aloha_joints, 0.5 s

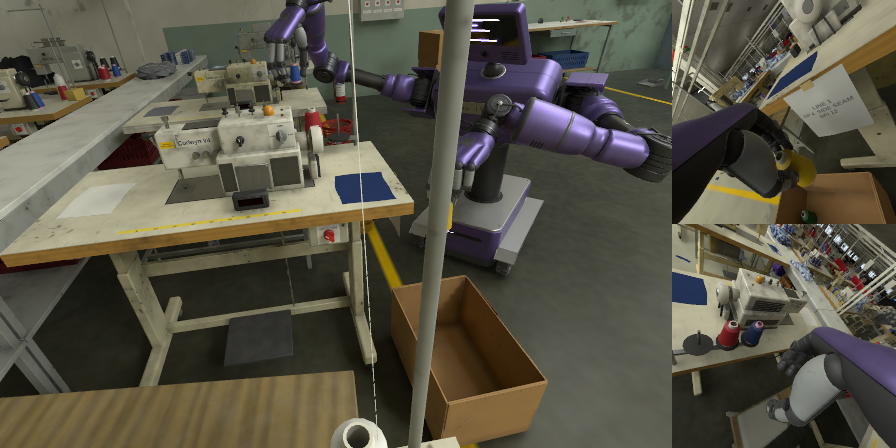R joints 145 59 -65 83 82 -111 26, 790 -619 1023, -9 0 -100, 99 -9 -9, 73, tips 26 32 218, 41 131 219, 11 132 219, -17 71 115, -37 68 104. L joints 114 33 -74 113 44 -84 61, 909 100 681, 26 1 -96, -93 25 -25, 42, tips 26 -46 217, 41 -114 219, 11 -114 219, -17 -75 98, -39 -74 89. Torso joints 15. Camera 1937 460 1270, -66 -53 -53, -59 80 -6
[1.988, 0.569, -1.286, 1.976, 0.773, -1.463, 1.059, 0.25, 0.026, -0.046, 0.217, 0.041, -0.114, 0.219, 0.011, -0.114, 0.219, -0.017, -0.075, 0.098, -0.039, -0.074, 0.089, 2.536, 1.035, -1.143, 1.452, 1.433, -1.936, 0.449, 0.43, 0.026, 0.032, 0.218, 0.041, 0.131, 0.219, 0.011, 0.132, 0.219, -0.017, 0.071, 0.115, -0.037, 0.068, 0.104, 0.015]

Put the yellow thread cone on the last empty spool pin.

[2.096, 0.516, -1.185, 1.913, 1.010, -1.383, 0.838, 0.16, 0.027, -0.060, 0.214, 0.040, -0.107, 0.217, 0.011, -0.109, 0.217, -0.018, -0.075, 0.098, -0.038, -0.073, 0.090, 2.537, 1.034, -1.142, 1.451, 1.433, -1.937, 0.448, 0.43, 0.026, 0.032, 0.218, 0.041, 0.132, 0.219, 0.011, 0.132, 0.219, -0.017, 0.071, 0.115, -0.037, 0.069, 0.104, 0.013]
